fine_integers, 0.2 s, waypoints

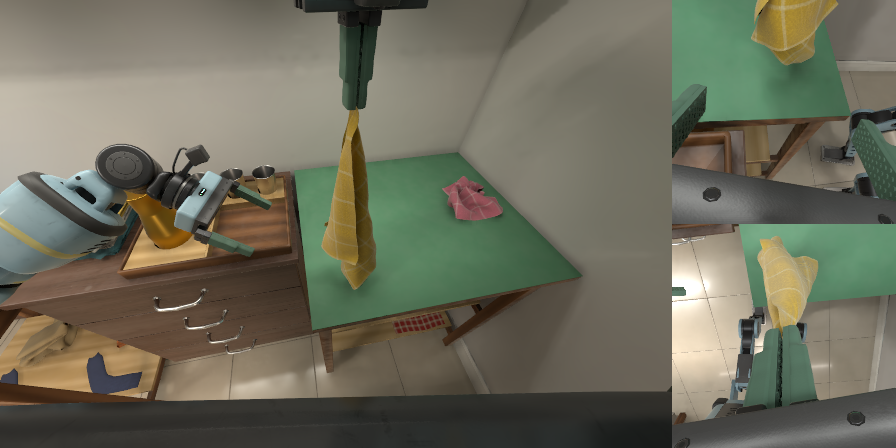R 471 -27 413, 0 0 -100, 30 -95 0, 1. L 484 151 173, -8 -82 -57, -100 9 0, 110. Base. Camera 191 -1 510, 66 -1 -75, -2 -100 0
47076,-2736,41270,-31024,-4715,70,136,48435,15139,17318,15546,-17022,8066,11000,0,0,0

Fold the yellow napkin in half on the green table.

47040,-2751,41303,-31006,-4781,80,0,48474,15138,17349,15547,-17021,8064,11000,-2,4,0
